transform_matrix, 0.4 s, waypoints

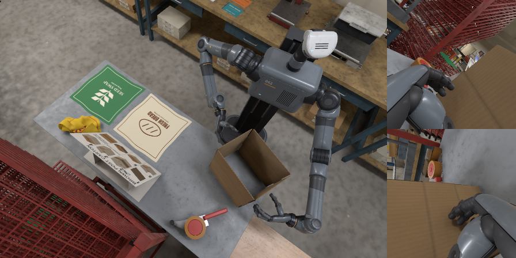R 384 -117 188, 38 92 12, 70 -20 -69, 80, tips 17 -1 124, 28 94 125, 6 96 125, -17 95 121. L 605 166 159, -52 -85 -5, -85 52 0, 80, tips 17 2 123, 28 -95 124, 6 -95 125, -17 -95 121. Base. Camera 921 -151 1299, -40 -13 -91, -45 89 7
right matrix: 0.606 0.699 0.379 0.384 -0.346 -0.197 0.917 -0.117 0.716 -0.687 0.122 0.188; gripper: 0.080; thumb: 0.017 -0.001 0.124; index: 0.028 0.094 0.125; middle: 0.006 0.096 0.125; ring: -0.017 0.095 0.121
left matrix: -0.026 -0.854 -0.520 0.605 -0.042 0.521 -0.853 0.166 0.999 0.000 -0.049 0.159; gripper: 0.080; thumb: 0.017 0.002 0.123; index: 0.028 -0.095 0.124; middle: 0.006 -0.095 0.125; ring: -0.017 -0.095 0.121
base: 0.000 0.000 0.000

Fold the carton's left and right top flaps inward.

right matrix: 0.600 0.731 0.326 0.381 -0.259 -0.208 0.943 -0.121 0.757 -0.650 0.065 0.194; gripper: 0.096; thumb: 0.017 -0.013 0.122; index: 0.029 0.103 0.124; middle: 0.006 0.107 0.124; ring: -0.018 0.105 0.121
left matrix: -0.094 -0.829 -0.552 0.606 -0.076 0.559 -0.826 0.172 0.993 -0.036 -0.116 0.165; gripper: 0.096; thumb: 0.017 0.012 0.122; index: 0.029 -0.104 0.124; middle: 0.006 -0.106 0.125; ring: -0.018 -0.105 0.121
